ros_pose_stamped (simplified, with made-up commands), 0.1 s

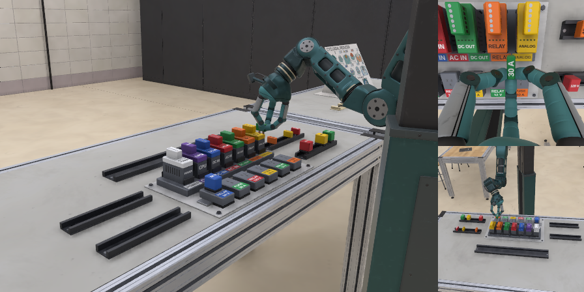R 238 412 922, 9 20 -98, 61 -79 -11, 3, tips 0 -12 151, 11 6 151, -4 2 147. Base. Camera -934 197 1245, 91 28 -31, 30 -95 2
pose: {position: {x: 0.2382, y: 0.4119, z: 0.9219}, orientation: {x: -0.943, y: -0.315, z: -0.076, w: 0.081}}
gripper: {position: 0.0032}
thumb: {thumb_x: 0.0000, thumb_y: -0.0124, thumb_z: 0.1508}
index: {index_x: 0.0111, index_y: 0.0064, index_z: 0.1512}
middle: {middle_x: -0.0038, middle_y: 0.0022, middle_z: 0.1473}
base: {forward: 0.0000, left: 0.0000, turn_left: 0.000}

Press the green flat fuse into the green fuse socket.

pose: {position: {x: 0.1834, y: 0.4185, z: 0.9218}, orientation: {x: -0.942, y: -0.315, z: -0.074, w: 0.083}}
gripper: {position: 0.0184}
thumb: {thumb_x: 0.0010, thumb_y: 0.0116, thumb_z: 0.1347}
index: {index_x: -0.0189, index_y: -0.0136, index_z: 0.1242}
middle: {middle_x: 0.0153, middle_y: -0.0089, middle_z: 0.1321}
